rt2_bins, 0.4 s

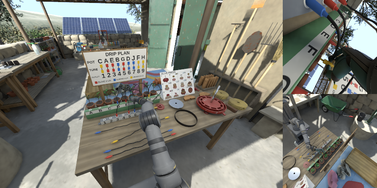R 754 -58 973, 95 -23 -20, 24 97 7, 2, tips 14 28 90, 16 48 92, 6 38 52. Base. Head -20 34. Camera 23 129 1513, 78 -28 -57, -34 -94 0

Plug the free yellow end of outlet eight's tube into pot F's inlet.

0 129 128 128 130 129 128 254 128 128 128 128 128 128 128 128 128 128 128 128 128 128
